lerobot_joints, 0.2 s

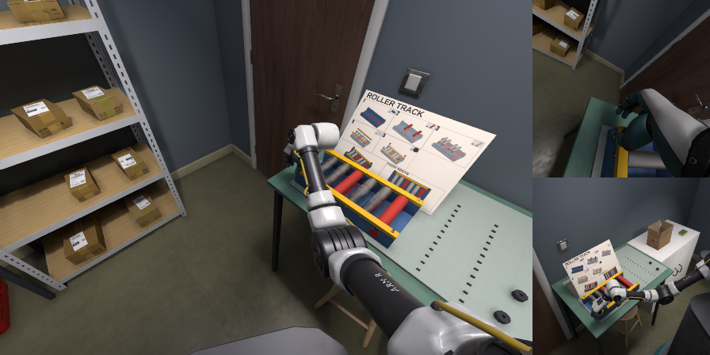R joints 43 5 69 13 -76 -16, 649 -242 97, 0 -1 -100, 97 25 0, 32, tips 16 23 124, 24 71 125, 6 70 125, -10 41 66, -22 39 59. Torso joints 448. Base. Camera 72 -19 653, 69 -14 -71, -20 -98 0
{"j1.pos": 42.9, "j2.pos": 4.7, "j3.pos": 68.8, "j4.pos": 13.5, "j5.pos": -76.2, "j6.pos": -16.0, "grip.pos": 33, "thumb_x.pos": 16.3, "thumb_y.pos": 23.5, "thumb_z.pos": 124.1, "index_x.pos": 23.8, "index_y.pos": 70.5, "index_z.pos": 125.3, "middle_x.pos": 6.3, "middle_y.pos": 70.5, "middle_z.pos": 125.2, "ring_x.pos": -10.2, "ring_y.pos": 40.6, "ring_z.pos": 66.1, "little_x.pos": -21.6, "little_y.pos": 39.0, "little_z.pos": 59.4, "t1.pos": 448.0, "forward.pos": 0.0, "left.pos": 0.0, "turn_left.pos": 0.0}

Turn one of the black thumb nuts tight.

{"j1.pos": 42.9, "j2.pos": 4.7, "j3.pos": 68.8, "j4.pos": 13.6, "j5.pos": -76.2, "j6.pos": -16.0, "grip.pos": 34, "thumb_x.pos": 15.9, "thumb_y.pos": 23.0, "thumb_z.pos": 124.6, "index_x.pos": 23.1, "index_y.pos": 69.4, "index_z.pos": 124.9, "middle_x.pos": 5.7, "middle_y.pos": 69.7, "middle_z.pos": 125.4, "ring_x.pos": -10.3, "ring_y.pos": 39.9, "ring_z.pos": 65.7, "little_x.pos": -21.4, "little_y.pos": 39.0, "little_z.pos": 59.5, "t1.pos": 448.0, "forward.pos": 0.0, "left.pos": 0.0, "turn_left.pos": 0.0}
